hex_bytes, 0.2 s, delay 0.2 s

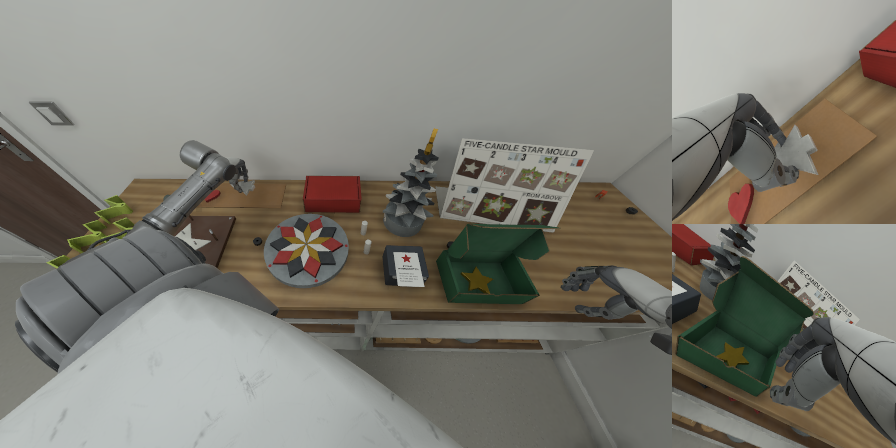R 534 490 183, 1 99 14, 6 -14 99, 29, tips 15 28 134, 24 74 136, 6 74 135, -12 74 131. L -361 584 665, 0 100 3, -15 3 -99, 22, tips 14 -23 134, 16 -73 135, 7 -48 68, -11 -46 60. Base. Head 36 51. Camera 695, 0 78 63, 100 0 0

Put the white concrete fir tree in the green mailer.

7FD7FD800800800800B61800800800800800800800800800800800800A228E47E082A80485FEF97F3800800800800800800800800800800800800800800800800
